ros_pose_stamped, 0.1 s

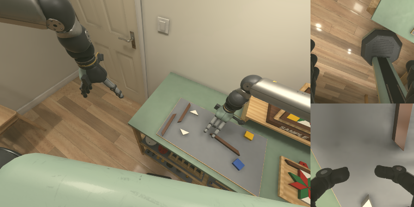R 522 -285 59, 0 1 -100, -86 52 1, 33, tips 0 -26 129, 23 102 129, 0 24 131, -23 101 131. L 427 287 321, 0 0 -100, 0 -100 0, 126, tips 0 76 145, 23 -74 147, 0 -74 147, -23 -74 147. Base. Camera 126 12 730, 57 10 -82, 17 -99 0
right_pose: {position: {x: 0.5220, y: -0.2850, z: 0.0589}, orientation: {x: -0.491, y: 0.871, z: 0.006, w: 0.003}}
right_gripper: {position: 0.0326}
right_thumb: {thumb_x: 0.0000, thumb_y: -0.0263, thumb_z: 0.1289}
right_index: {index_x: 0.0230, index_y: 0.1024, index_z: 0.1292}
right_middle: {middle_x: 0.0000, middle_y: 0.0240, middle_z: 0.1307}
right_ring: {ring_x: -0.0230, ring_y: 0.1009, ring_z: 0.1307}
left_pose: {position: {x: 0.4266, y: 0.2874, z: 0.3207}, orientation: {x: -1.000, y: 0.000, z: 0.001, w: 0.000}}
left_gripper: {position: 0.1261}
left_thumb: {thumb_x: 0.0000, thumb_y: 0.0757, thumb_z: 0.1449}
left_index: {index_x: 0.0230, index_y: -0.0741, index_z: 0.1465}
left_middle: {middle_x: 0.0000, middle_y: -0.0741, middle_z: 0.1465}
left_ring: {ring_x: -0.0230, ring_y: -0.0741, ring_z: 0.1465}
base: {forward: 0.0000, left: 0.0000, turn_left: 0.000}

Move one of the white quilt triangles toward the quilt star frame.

right_pose: {position: {x: 0.5506, y: -0.2370, z: 0.0584}, orientation: {x: -0.525, y: 0.851, z: 0.004, w: 0.004}}
right_thumb: {thumb_x: 0.0000, thumb_y: -0.0256, thumb_z: 0.1290}
right_index: {index_x: 0.0230, index_y: 0.1021, index_z: 0.1296}
right_middle: {middle_x: 0.0000, middle_y: 0.0236, middle_z: 0.1305}
right_ring: {ring_x: -0.0230, ring_y: 0.1032, ring_z: 0.1285}
left_pose: {position: {x: 0.4266, y: 0.2876, z: 0.3209}, orientation: {x: -1.000, y: 0.000, z: 0.001, w: 0.000}}
